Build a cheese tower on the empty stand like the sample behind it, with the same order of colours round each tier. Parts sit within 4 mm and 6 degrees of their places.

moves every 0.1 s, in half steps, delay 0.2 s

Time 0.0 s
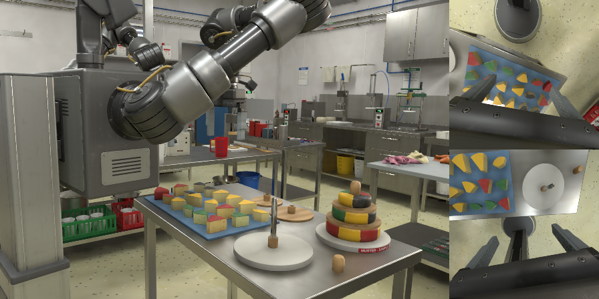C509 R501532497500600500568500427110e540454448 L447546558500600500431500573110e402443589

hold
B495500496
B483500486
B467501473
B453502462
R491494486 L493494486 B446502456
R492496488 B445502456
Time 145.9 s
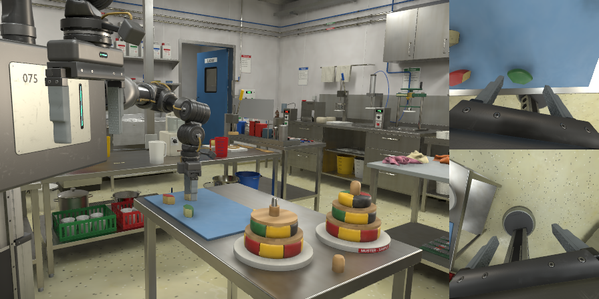C509 R452519382500600500471500404110e428442324 L472593556500600499533499406081e435506598

hold
hold
hold
hold
L500524498500498500500
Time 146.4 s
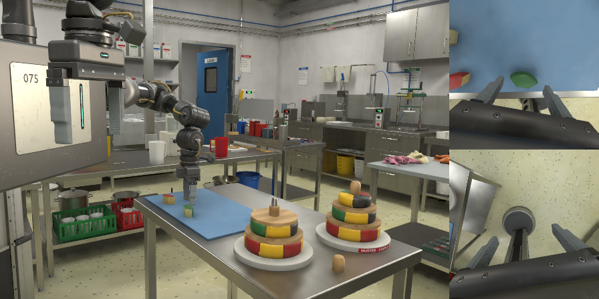C509 R452519382500600500471500404110e428442324 L472596557500600500533500406081e434505599

L500546498
L500556500
L500546502500498500479
L500528502
hold
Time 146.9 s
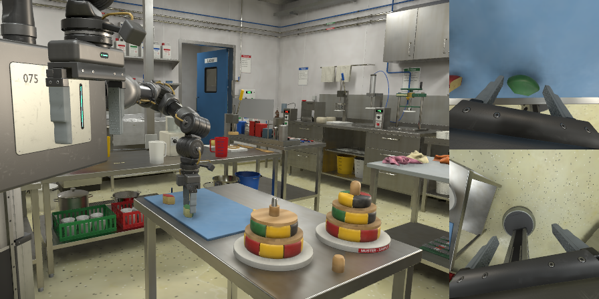C509 R452519382500600500471500404110e428442324 L472604557500600500534500406081e437505598

hold
hold
hold
L500496498
L503480497
L506458491
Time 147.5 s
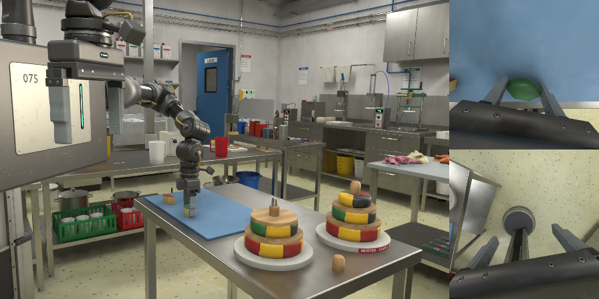C509 R452519382500600500471500404110e428442324 L472607557500600500535500406064e439505598

L524430474500506500500
L545410454500514500500
L567408435502524500500
L578414423502534500500
Re500500502 L581428419500540500500e615468451
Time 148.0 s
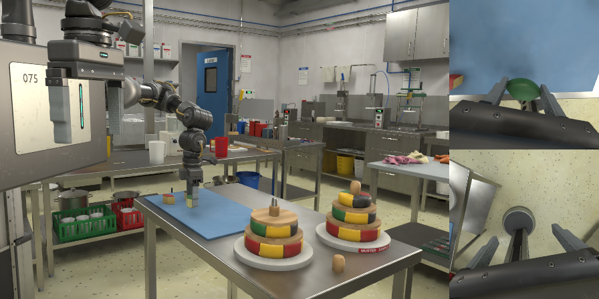C509 R452518382500600500471500404110e428442324 L476595553500600500531499405064e441504597

L576438424500544500500e603456449
L578442425500548500500e601438440
L579442419500554500500e600424425
L586444414500558500500e593420420
L588446413500562500500e585420410
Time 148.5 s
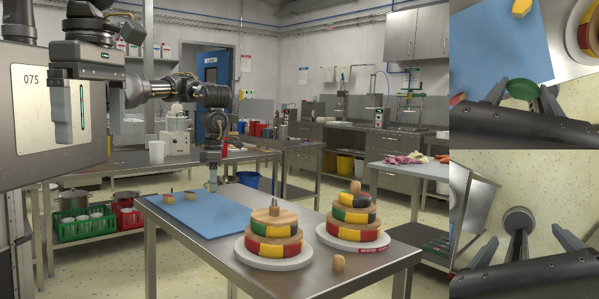C509 R452519382500600500471500404110e428442324 L495577535500600500498500400064e467496586

L589452409500564500500e578430404
L588456406500562500500e573444399
L585468400498560500500e568458394
L582478393498558500500e565470387
L581494391498554500500e560480382
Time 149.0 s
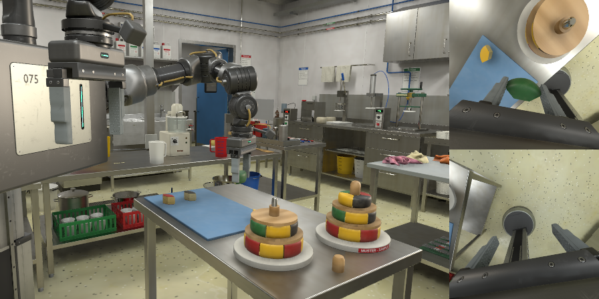C509 R452519382500600500471500404110e428442324 L516565514500600501449500414064e488478564

L579504388500548498500
L572528395500534498500
L560552411500518498500
L541574443
L519582479
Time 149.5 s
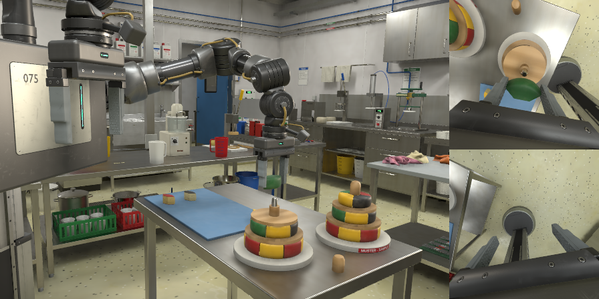C509 R452519382500600500471500404110e428442324 L536564488500600501418500442064e503474535

L501572504
L493552513
L494526509
hold
hold
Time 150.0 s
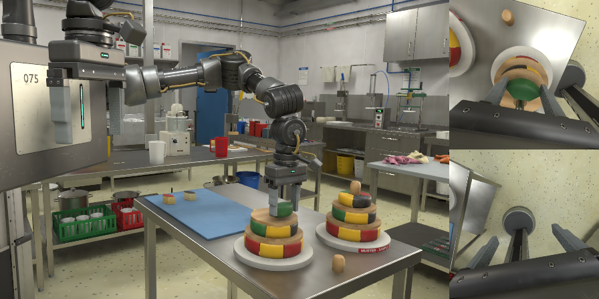C509 R452519382500600500471500404110e428442324 L542580481500600500417500445064e509484525

hold
hold
hold
hold
L500500502
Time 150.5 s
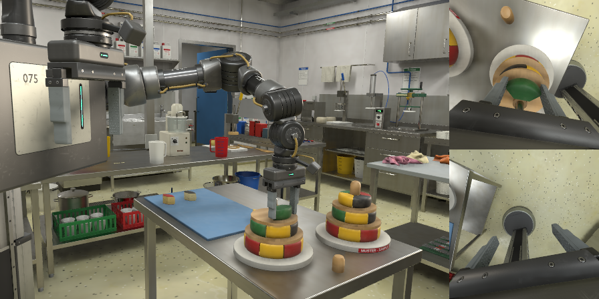C509 R452519382500600500471500404110e428442324 L541582481500600500417500445064e509485526

hold
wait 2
L500500502500500500515
hold
L500500500
hold
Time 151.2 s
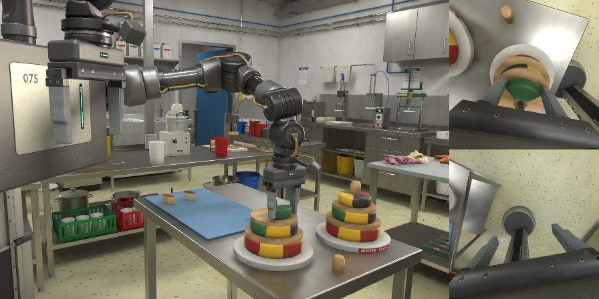C509 R452519382500600500471500404110e428442324 L541582482500600500417500444075e509485526

L500498500
L497486505500498500500
L490474516500490500500
L474472544498470500500
L456482570500450500500
L446496589500432500500
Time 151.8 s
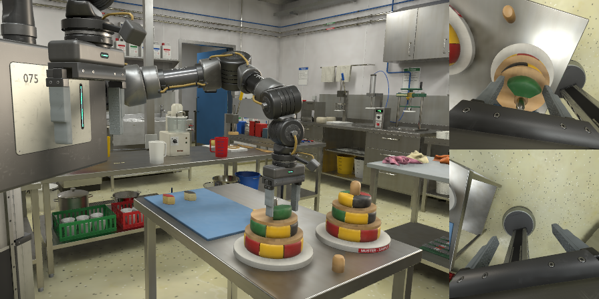C509 R452519382500600500471500404110e428442324 L540579483500600500418500442079e508484528

L444504590500420500500
L446512589500412502500
L452514582500410502500
L458516583500410500500
L465514585500410500500
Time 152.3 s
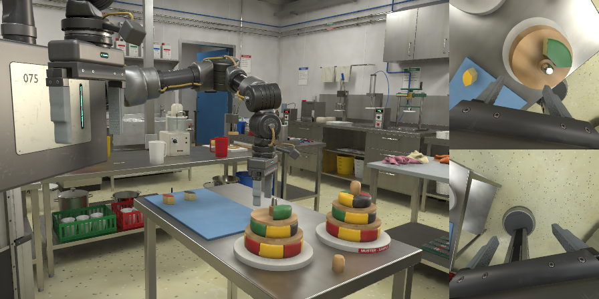C509 R452519382500600500471500404110e428442324 L528578502500600500462500408079e499486550

L481514590500410500500e450518569
L498516594500410502500e455514556
L523516595500412500500
L539518594502416500500
L553526595502426500500
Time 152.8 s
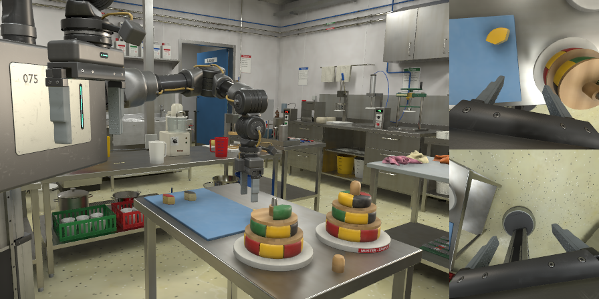C509 R452519382500600500471500404110e428442324 L521582523500600500537499407079e487491569

L556534592500442500500
L546546573500468500500
L530552549
L517546524
L507532508
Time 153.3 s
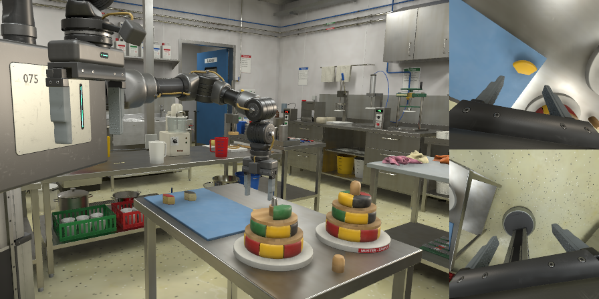C509 R452519382500600500471500404110e428442324 L532589546500600499580500441079e483496573

L500516498500500498500
hold
hold
hold
hold
